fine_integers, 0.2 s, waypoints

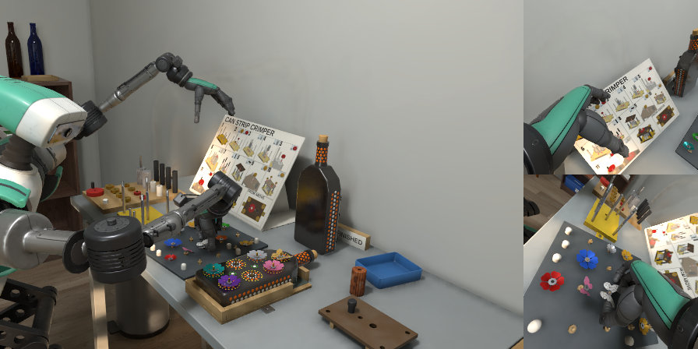R 569 -75 15, 1 0 -100, -12 99 0, 26, tips 16 18 107, 16 76 107, 6 43 75, -10 40 66, -21 39 59. L 666 265 296, 20 -31 -93, -98 -4 -19, 96, tips 15 12 123, 21 -106 124, 4 -106 125, -13 -107 122, -28 -104 102. Base. Camera 354 -1146 555, 31 90 -30, 95 -31 4
56876,-7517,1485,-1868,31308,0,2629,1605,1825,10669,1620,7562,10741,621,4347,7467,-991,4016,6641,-2109,3905,5916,66563,26472,29581,21399,-21124,5580,9600,1509,1201,12308,2107,-10567,12423,399,-10620,12530,-1252,-10690,12154,-2812,-10438,10221,0,0,0

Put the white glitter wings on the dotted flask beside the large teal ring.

56891,-7539,1300,-1864,31305,-9,2614,1614,1872,10671,1608,7568,10738,622,4414,7417,-1003,4093,6595,-2156,3905,5863,66561,26480,29582,21400,-21124,5581,9600,1509,1201,12308,2107,-10566,12423,400,-10620,12530,-1251,-10690,12154,-2812,-10438,10221,-12,-4,0
